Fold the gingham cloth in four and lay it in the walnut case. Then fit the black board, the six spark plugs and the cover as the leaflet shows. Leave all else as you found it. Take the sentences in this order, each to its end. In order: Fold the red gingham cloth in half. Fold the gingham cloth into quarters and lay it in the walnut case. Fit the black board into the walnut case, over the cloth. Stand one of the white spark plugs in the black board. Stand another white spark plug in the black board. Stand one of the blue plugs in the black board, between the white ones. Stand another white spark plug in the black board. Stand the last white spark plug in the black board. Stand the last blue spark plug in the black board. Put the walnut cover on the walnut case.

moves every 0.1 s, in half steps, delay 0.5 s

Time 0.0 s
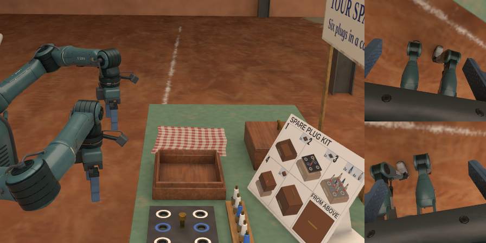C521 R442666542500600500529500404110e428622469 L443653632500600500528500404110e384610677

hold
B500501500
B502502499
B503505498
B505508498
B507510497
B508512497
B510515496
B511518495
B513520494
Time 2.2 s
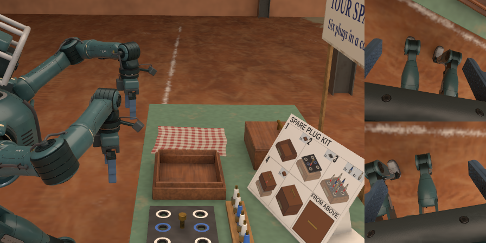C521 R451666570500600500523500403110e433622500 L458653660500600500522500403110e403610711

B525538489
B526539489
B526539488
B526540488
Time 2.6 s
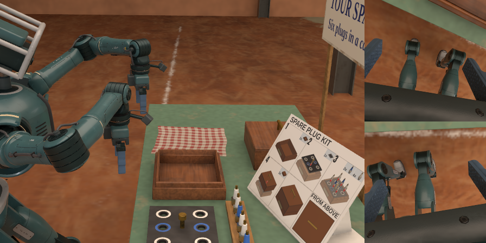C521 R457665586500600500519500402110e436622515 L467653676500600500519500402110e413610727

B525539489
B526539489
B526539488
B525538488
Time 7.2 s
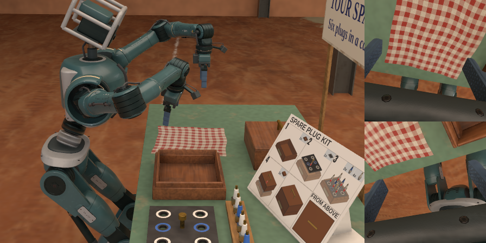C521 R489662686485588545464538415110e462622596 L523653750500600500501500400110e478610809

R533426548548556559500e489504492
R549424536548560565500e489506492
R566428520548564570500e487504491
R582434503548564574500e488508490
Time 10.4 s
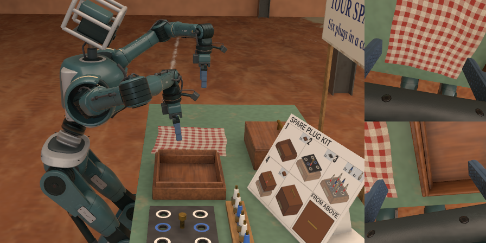C521 R495680676510599505505505400110e467615602 L523653750500600500501500400110e478610809

R497500499
hold
hold
hold
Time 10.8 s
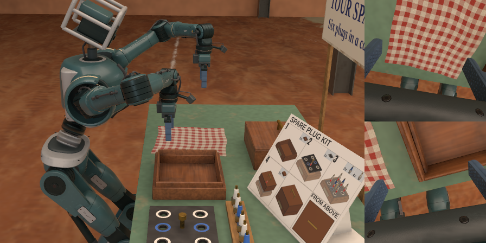C521 R489680675501600500494500400110e468614604 L523653750500600500501500400110e478610809

hold
L497502495496498502500
L494506487494496505500
L489510479490492507500
L483512471485488510500
L477514462480484514500e504510503
L473516455479482520500e504510503
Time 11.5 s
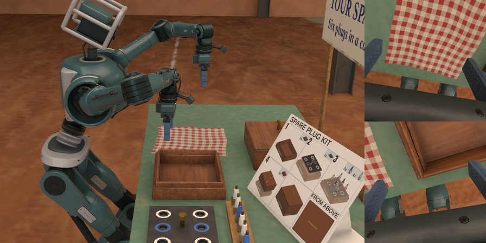C521 R489680675500600500494500400110e468614604 L523653749500600499502499400110e479610809

L469514448474478524500e509516500
L465510439472472530500e510522502
L461504435471468535500e510522502
L458496429470464542500e509526504
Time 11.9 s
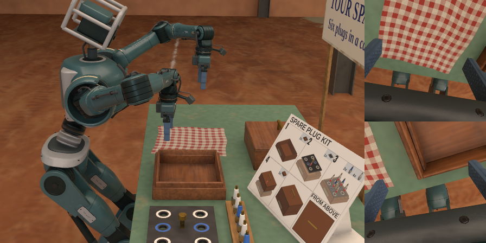C521 R489680675500600500494500400110e468614604 L520656744493599490509491401110e479612810

L458488429469460549500e511530504
L460480429471458557500e509532504
L464470429472454565500e509534504
L469460430475452575500e509536504
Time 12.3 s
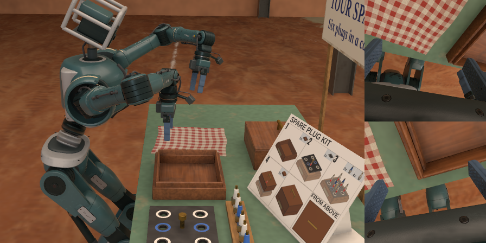C521 R489680675500600500494500400110e468614604 L513658732478592469531476408110e481616810

L481450436476452586500e509538504
L495444442480452593500
L511442450484454602500
L527444460486456610500
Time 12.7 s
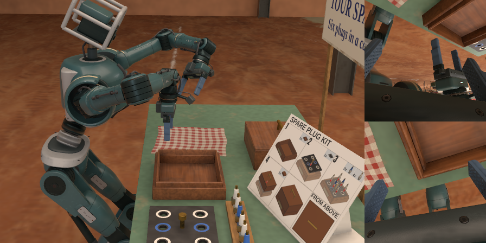C521 R489681675500600500494500400110e468614604 L504655716460569440567478429110e483623811

L543450469488460618500
L558462478490466626500e501544506
L573478486491468634500e498540505
L587502490494470640500
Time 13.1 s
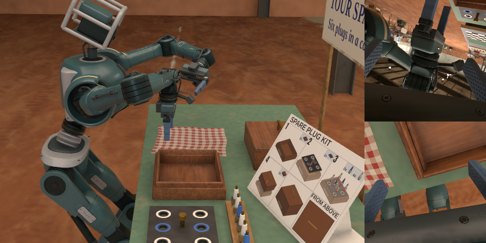C521 R489680675500600500494500400110e468614604 L500644703454527416588524459110e485632812

L597532487495472646500
L593558485499472637500
L579576483507472622500
L566578485511472606500
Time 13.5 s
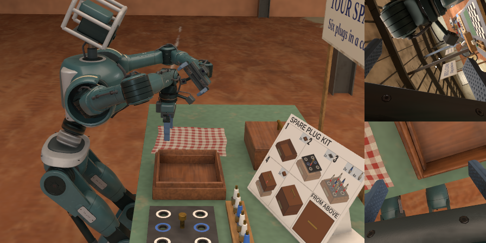C521 R489680675500600500494500400110e468614604 L511634696476486404542588476110e485641813

L556570492514470594500
L550558506515466584500e507496487
L542546517515464580500
L534534528514462573500
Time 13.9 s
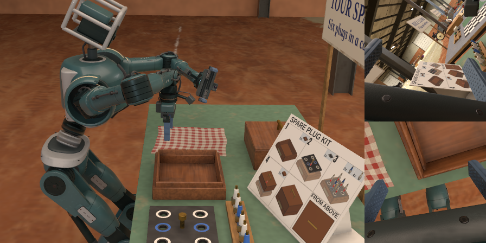C521 R489680675500600500494500400110e468614604 L531643693519482403449582475110e486649812

L524528535513462570500e505468493
L511524539514462567500
L498522541514462563500
L487520545516462559500
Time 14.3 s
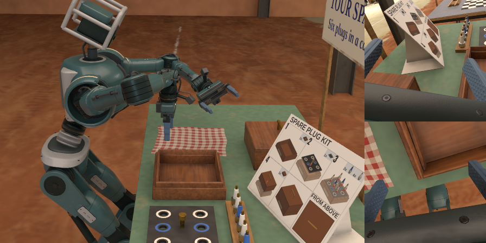C521 R489680675500600500494500400110e468614604 L543657693543514411413534463110e487647809

L480520548516462555500
L474522551519464551500
L472526556522466547500
L472528561524468544500
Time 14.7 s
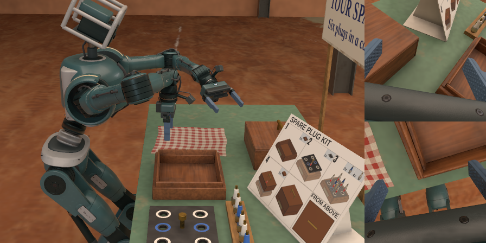C521 R489680675500600500494500400110e468614604 L547664701550552430423489437110e488640808

L472530565526470538500
L473528567527474536500
L475526566528478533500
L475524562527480531500
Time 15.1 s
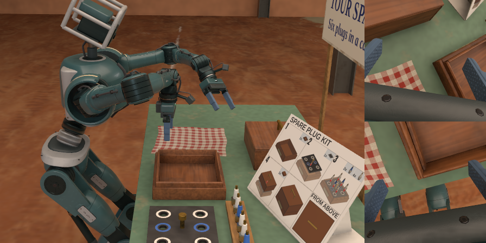C521 R489680675500600500494500400110e468614604 L542668711542575449447475419110e488634807

L475518557522484527500
L476512550519486524500
L480508544517488521500e496484497
L483506533515492517500e496486497
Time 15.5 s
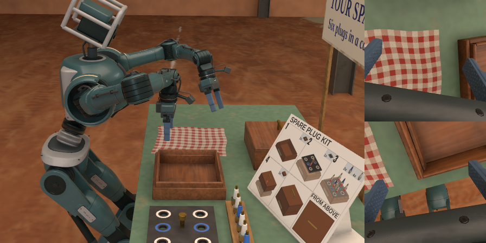C521 R489680675500600500494500400110e468614604 L536675727524594477476482405110e488630807

L487502527511494512500
L489500519507494510500
L495500512
L497500504503500501500
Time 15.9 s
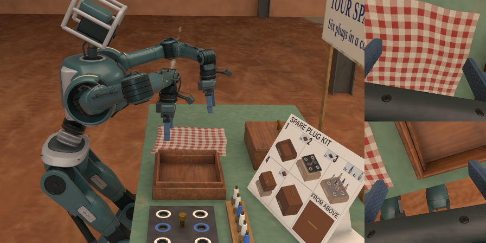C521 R489680675500600500494500400110e468614604 L531677738509599492488493401110e487628806

hold
hold
R499500512500500500460 L502500499500500500460
R496500527500500500460 L502500499500500500460
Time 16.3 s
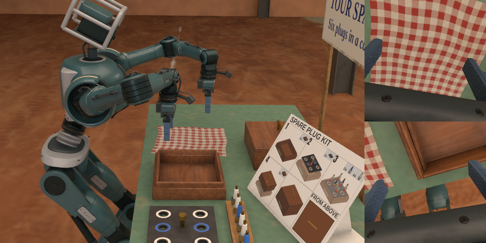C521 R489680675500600500494500400110e468614604 L528678743500600499494499400110e487627806

R491500549500500500460 L500500500500500500460
R487500572500500500460 L500500500500500500460
R483500596500500500466e552468590 L501500502500500500468
R480500611e552466608
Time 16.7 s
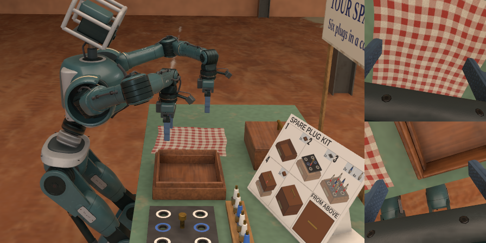C521 R489680675500600500494500400110e468614604 L528678743500600500493500400110e487627806

R479500618e548474617 L500500500
R479500618e540482619
R479500618e529488620
R480500615e518494616
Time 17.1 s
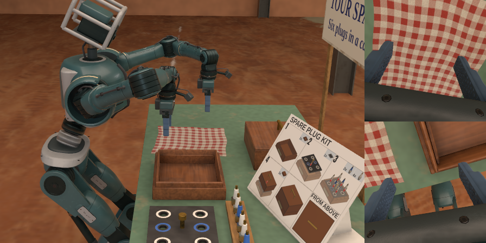C521 R486680688500600500494500400077e478609618 L528678743500600500493500400074e487627806

R481500601e510500600
R485500581e504502579
R490500556503500501500e500502554
R495500534 L500500500498498501500
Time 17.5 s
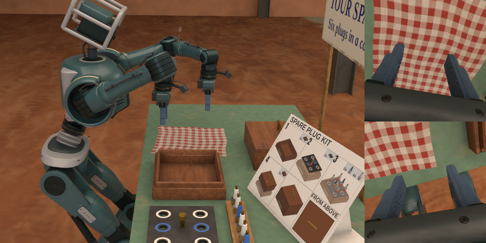C521 R482680713500600499494499400057e486604645 L528678743500600500493500400056e487627806

R498500514
R500500504 L500500500500500500500
hold
hold
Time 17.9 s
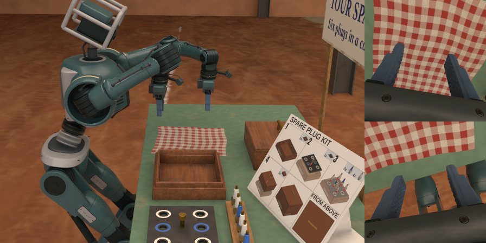C521 R478681734500600499494499400057e487604664 L528678743500600500493500400056e487627806

R501510502501500502500 L508510498500500496500
R500522504500500504500 L517522494500500491500
R502542508499500507500 L532542488500500487500
R501558511500500509500 L546560484499500480500
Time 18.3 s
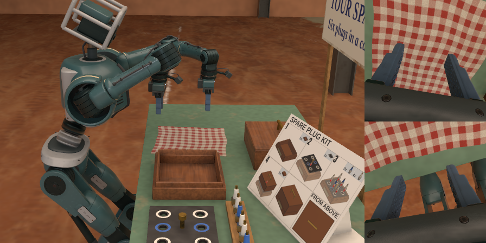C521 R478681737500600500494500400057e487605665 L528678743500600500494500400056e487627806

R501574515502500513500 L557576480498500474500
R501582515502500513500 L560584477499502471500e514536479
R499576512501500511500 L546580481499502476500e512532480
R501560506501500506500 L530568489499500485500
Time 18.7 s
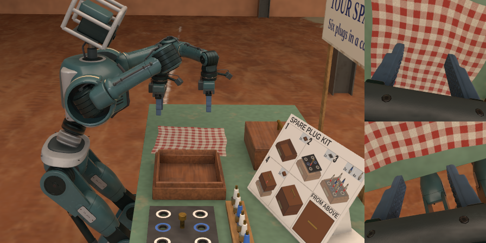C521 R478684737497600500494500400057e489608667 L531681742505600500494500400056e488630805

R499542503 L515550495498500492500
R501528502e500508509 L504534498
R500512500 L500514500
R500502500
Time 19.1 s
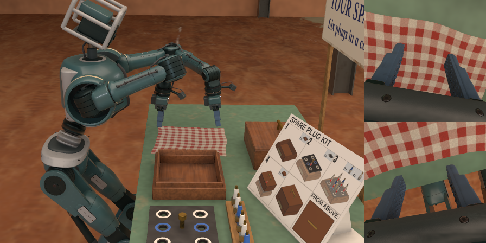C521 R478702741487599501494500400057e494620671 L544700737524597499493501400056e491637801

L500500500
hold
hold
R500506500 L500506500
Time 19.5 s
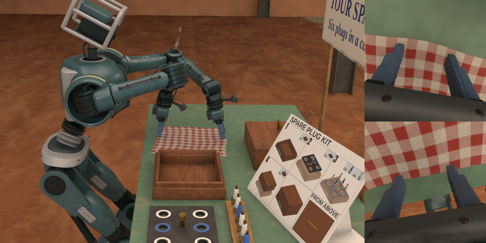C521 R478709741486599501494500400057e494624673 L546708736527596498493500400056e492642800

R500512500 L500512500
R500516500 L500518500
R500518500 L498520501
R500518500 L498518501
R500514500498500501496 L500514500500498500496
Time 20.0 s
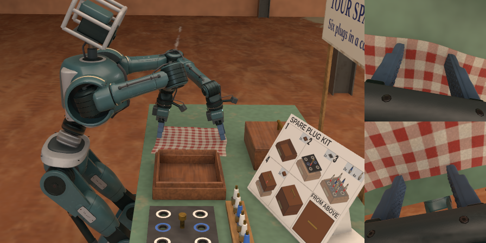C521 R478709741486599501494500400057e494624673 L546709737528596498493500400056e492642800

R500510500
R500510500501500502490 L501510502501500502494
hold
R499510498500500500497 L499510503501500502495
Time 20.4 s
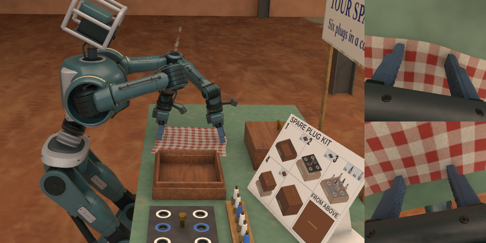C521 R478713741486599501494500400057e495626674 L546712737528596498493500400056e492644800

hold
R499510498499500503490 L499510503501500502490
R499510498499500503490 L499510503501500502490
R499510498500500500490 L501510502500500500490
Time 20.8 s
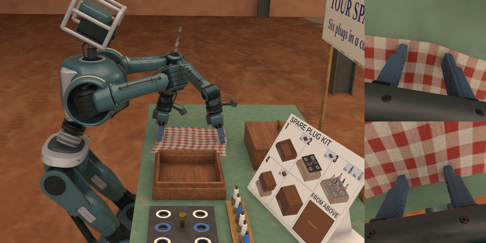C521 R478713741486599501493500400045e495626674 L546712736528596498494500400047e492644800

R499510498500500500490 L501510502500500500490
R499510498500500500490 L499510503501500502490
R500510500499500503490 L499510503501500502490
R500510500499500503490 L500510500500500500492
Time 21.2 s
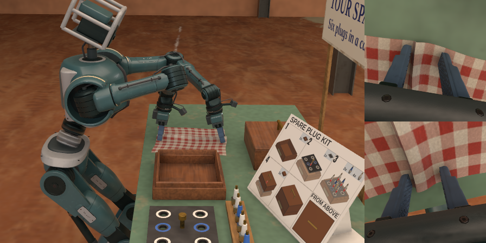C521 R478713741486599501493500400034e495626674 L546712736528596498493500400033e492644800

R499510498500500500493 L500510500500500500493
R499510498500498500493
R499510498499500503494 L501510502501498502495
R499510498499500503494
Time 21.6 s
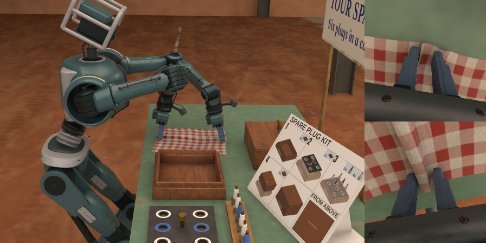C521 R478713741487599501493500400018e495626674 L546712737528596498493500400015e492644800

R499510498500500500494
R499508498
R499498498 L499500503
R499488498 L499490503
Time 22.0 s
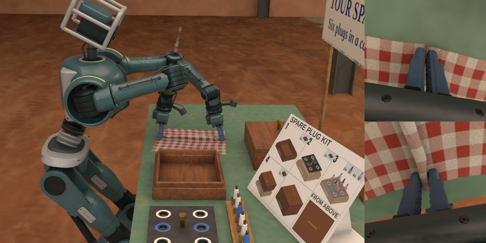C521 R478713741486599501493500400012e495626674 L546712736528596498494500400002e492644800

R498478501 L501478502
R498476501 L500474500e501480497
R500486500 L500484500
hold
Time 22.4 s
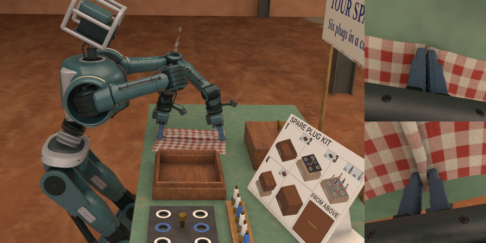C521 R478713741487599501493500400011e495626674 L546712736528596498494500400002e492644800

hold
R500500500
R500498500 L500500500
R500488500 L501490502
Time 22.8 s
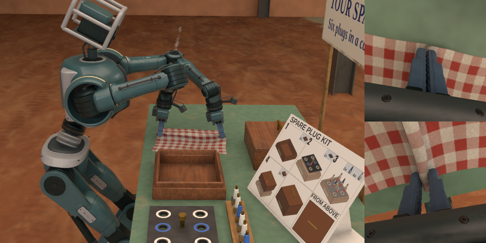C521 R478709741486599501493500400011e494624673 L546708737528596499494500400002e492641800

R499474503 L502474504500502500500
R501456506501500502500e495476498 L503456505
R501440511 L503440510
R500430513 L503428514
R500422518 L502422517
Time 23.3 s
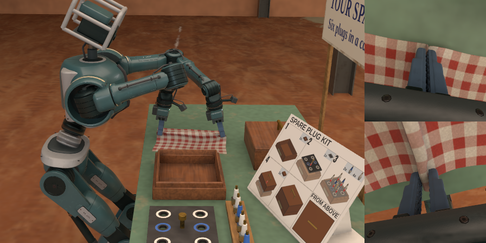C521 R478707741486599501493500400011e494624672 L546706737527596498494500400002e492640801

R501418520 L501416520
R500420518e484466508 L501420520
R500442509e487474505 L502442508
R499470498e494486496 L502470495
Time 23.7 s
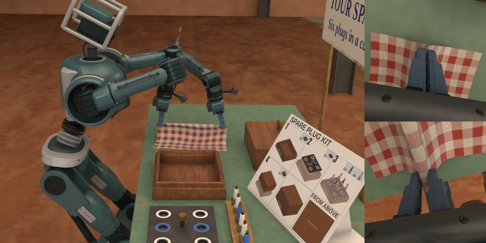C521 R478695743486599501493500400011e493618672 L546695739528596498493500400002e490635803

R500506478e504500480 L499506476
R499532458e510506466 L497532459
R497538445 L497538445
R495530442 L497530441
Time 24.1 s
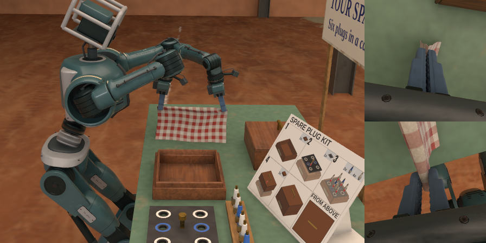C521 R478679747486599501493500400011e490611672 L546678742528596498493500400002e488628805

R495526442 L497526441e515506454
R497526441 L495526442e514504453
R496528444 L496528444
R496530448 L496532448
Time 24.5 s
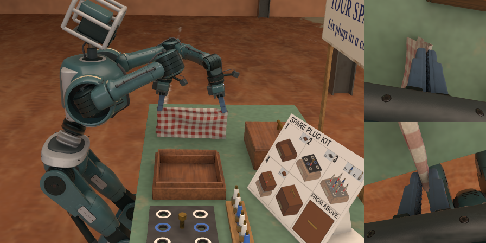C521 R477684737486599501493501400011e491611665 L546683733527596499493500400002e491629799

R497532454 L497532454
R496534457 L496534457
R497536459e499510471 L496536457
R499538458e497508472 L497538459
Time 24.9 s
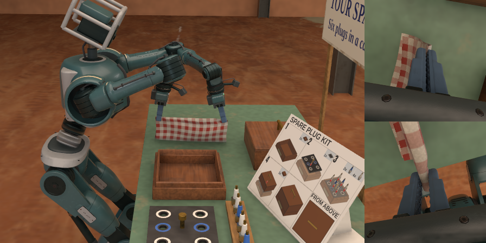C521 R477690725486599502493501400011e492613654 L545689720527596499493500400002e494631788

R498534461 L499534462
R497532463 L498532465
R498532465 L498532465
R498532465 L498530465
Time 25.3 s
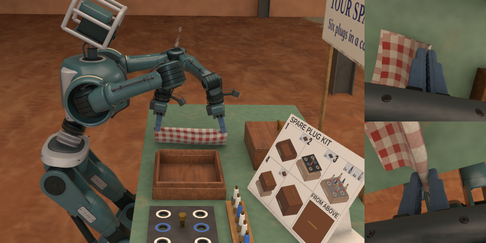C521 R476696716486599501493500400011e492616646 L544696712527596499493500400002e496636780

R499526467 L497526468
R497522468 L497524468e497506468
R497518472 L497520472e497506472
R498514479 L498512479
